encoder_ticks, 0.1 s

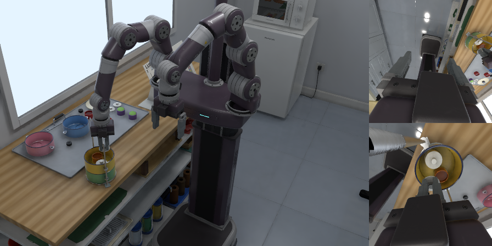R joints 16 17 58 85 1 20 -58, 386 -279 148, 0 0 -100, 67 -74 0, 15. L joints -21 14 8 103 0 55 21, 410 57 387, 0 0 -100, 0 -100 0, 94. Torso joints 879. Base. Camera 1352 652 1174, -72 -41 -56, -51 86 4
2225,2237,2708,3012,2055,2281,1383,15,1814,2213,2136,3223,2048,2669,2282,94,879,0,0,2048

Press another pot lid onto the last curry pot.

2225,2237,2708,3012,2055,2281,1383,0,1814,2212,2136,3223,2048,2669,2282,94,879,0,0,2048
